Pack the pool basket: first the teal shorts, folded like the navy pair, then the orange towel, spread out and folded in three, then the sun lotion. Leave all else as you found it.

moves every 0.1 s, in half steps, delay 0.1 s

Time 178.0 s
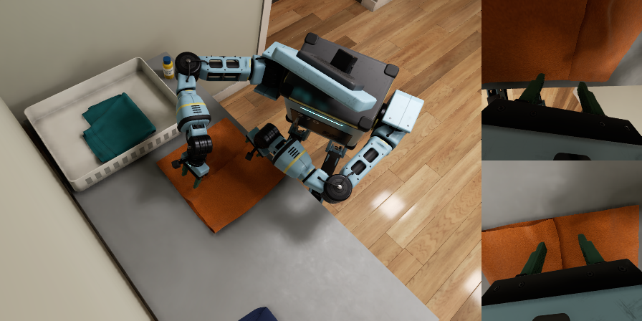C558 R470827429480597488431495572061e466754509 L534823469484592535436463567063e603786401

R509464502499488494500 L525464437487484498500e526456462
R513462502502488494497 L524464433484484498500
R515464504502488494500 L522466428484484498500
R515466504500488493500 L520468424484484498496
R518468503503486492500 L518476423482482497500
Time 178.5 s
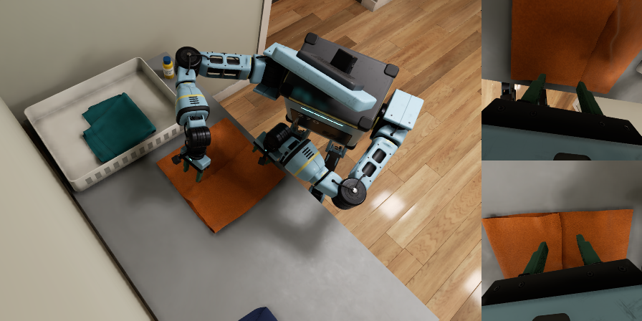C558 R473817430486598486423498564055e466750512 L541813451481596520426473561059e610776392

R522468504506484495497 L516482422482482497500
R529468502507484498500 L512488418483484500500
R536468502508484499500 L507490415482486501496
R543470503510484497500 L500490410479488502500
R549470502508484496497e506478482 L497490408479488502500
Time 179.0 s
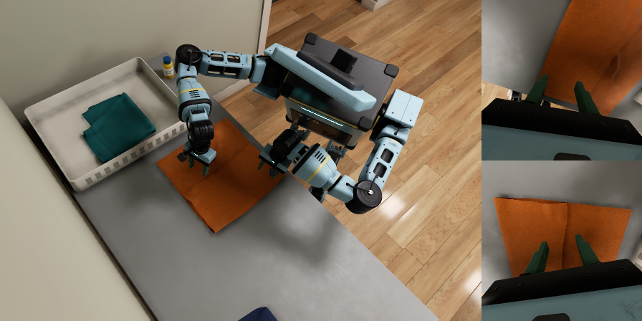C558 R480808431492599490415499552052e467747511 L544809429481598501417483553051e618769386

R554472501508484496500e508476476 L492492404479486502500
R560472503508484496500e509476474 L486492402479486502497
R567474501508484496500 L482492401479488502500
R570476500507484498497 L479492402480488503500
R573480500507484498500 L475494403480488503500
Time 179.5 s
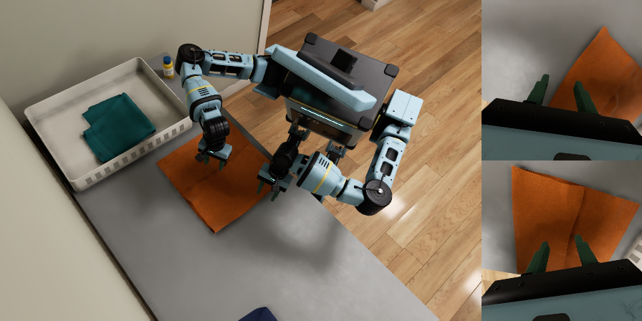C558 R496800431497600497408498538049e469741505 L541806402481596479411492545048e623763383

R574480498508484496500 L472494404480488503497
R573482500508486496500 L470494407482488501500
R576484500505486496500e520474460 L468496410483488502500
R573486500505486496500 L464496415483490502500
R571488499505488496497 L466496419483492502500
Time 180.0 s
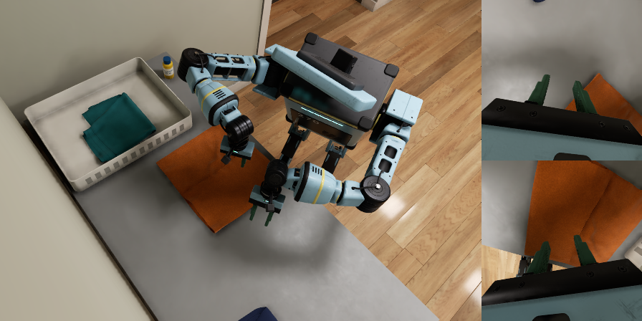C558 R516795431499600503403498524046e473736494 L534805376483591461406497535045e620760385

R568492499505490496500 L466496426486492502500
R566492500505490496500 L466496432488492503497
R560494500504490498500 L467498437488492503500
R553496500504492498500 L471498445489494502500
R530498500 L482500471
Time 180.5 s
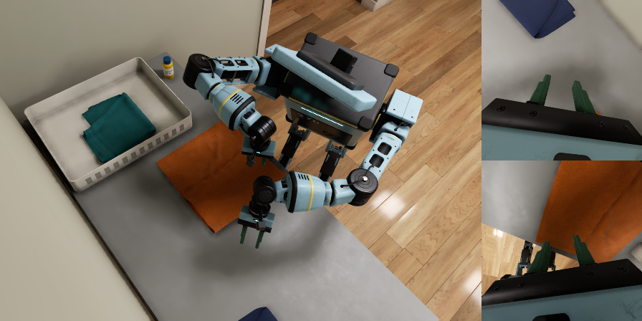C558 R534793431501600508401500514043e480732482 L525804355485584449404499527042e610759391

L493502492
R500500500
L499500502
B500500499
B500500494
